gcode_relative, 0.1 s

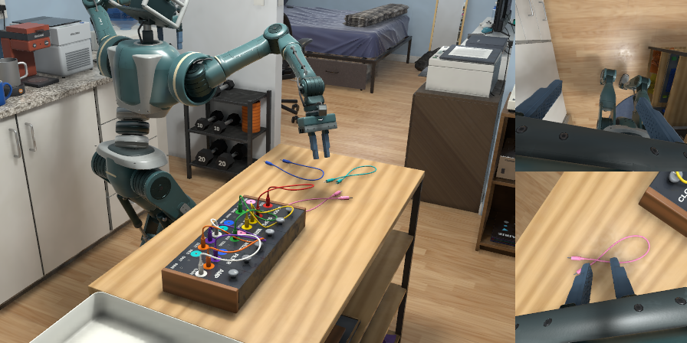R 138 -688 961, -15 -34 -93, -91 42 0, 28. L 331 252 1141, 0 0 -100, 0 -100 0, 110. Base. Camera -1190 -1626 1621, 68 61 -41, 67 -74 1

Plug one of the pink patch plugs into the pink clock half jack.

T1 G91 G1 X1.8 Y-0.6 Z-5.2 A3.1 B-2.1 C-5.6 S27.6
